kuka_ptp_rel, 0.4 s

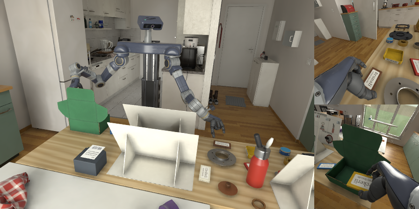R joints 90 50 -56 97 77 -87 -1, 427 -392 201, 0 42 -91, 100 -1 0, 33, tips 16 14 124, 14 78 125, 6 45 62, -10 43 56, -22 41 51. L joints 41 47 -36 56 -21 -94 129, 521 572 82, 34 35 -87, 71 -70 -1, 54, tips 15 0 125, 15 -94 125, 6 -44 75, -10 -40 66, -21 -39 60. Torso joints 603. Base. Camera 1662 384 687, -92 -17 -36, -19 98 3

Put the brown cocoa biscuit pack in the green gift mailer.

R: GRIP(17.4)
L: PTP_REL {A1 -1.42, A2 2.09, A3 0.94, A4 -4.87, A5 0.53, A6 1.25, A7 2.07}
L: GRIP(54.3)
